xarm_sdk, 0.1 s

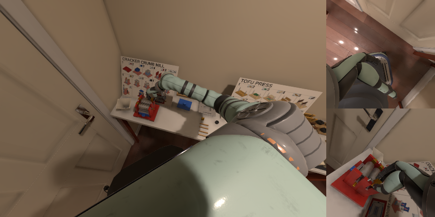R 470 -178 997, 0 2 -100, 73 69 2, 12, tips 12 27 104, 18 51 105, 3 52 105. L 160 205 618, 53 -68 -51, 27 -43 86, 81, tips 13 10 103, 18 -89 104, 3 -90 105. Base. Head -29 57. Camera 53 -34 1562, 47 -26 -84, -48 -88 0
right.set_servo_cartesian([469.8, -177.8, 997.0, 178.9, -0.8, 133.5])
right.set_gripper_position(130)
right.move_thumb(12.5, 26.6, 104.1)
right.move_index(17.7, 50.8, 105.4)
right.move_middle(3.3, 52.2, 104.8)
left.set_servo_cartesian([160.3, 204.7, 617.8, 120.5, -2.8, 36.5])
left.set_gripper_position(850)
left.move_thumb(12.7, 10.4, 103.3)
left.move_index(17.8, -89.1, 104.2)
left.move_middle(3.4, -89.6, 105.2)
base.move(0.0, 0.0, 0.0)
head.move(-28.6, 57.2)

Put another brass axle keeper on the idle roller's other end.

right.set_servo_cartesian([469.6, -177.7, 993.0, 178.6, -1.0, 133.1])
right.set_gripper_position(4)
right.move_thumb(14.4, 41.7, 99.1)
right.move_index(16.9, 40.6, 102.1)
right.move_middle(3.5, 47.6, 103.1)
left.move_thumb(12.7, 10.3, 103.3)
base.move(0.0, -0.1, 0.0)
